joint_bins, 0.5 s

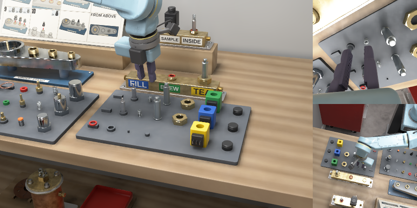R joints 2 71 -70 80 52 84 91, 593 -355 77, 17 -4 -98, -23 -97 0, 21. Torso joints 502. Camera -237 -680 496, 82 31 -49, 34 -94 -3

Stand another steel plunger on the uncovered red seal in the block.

110 113 125 193 142 111 94 75 129
